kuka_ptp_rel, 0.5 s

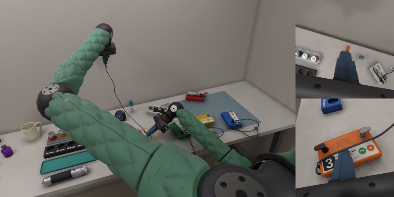R joints 28 -9 -23 81 50 -83 122, 797 231 43, 1 80 -60, 100 -1 0, 0. L joints 94 39 -84 67 71 -77 -147, 1071 384 407, 46 10 -88, 9 -99 -7, 0. Torso joints 738. Camera -66 406 845, 82 -18 -54, -26 -96 -8

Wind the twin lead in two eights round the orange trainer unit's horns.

R: PTP_REL {A1 -0.04, A2 0.03, A3 0.01, A4 0.17, A5 -0.01, A6 -0.05, A7 0.06}
L: PTP_REL {A1 -4.70, A2 0.71, A3 -1.05, A4 1.30, A5 -2.32, A6 4.56, A7 2.09}
L: GRIP(0.3)
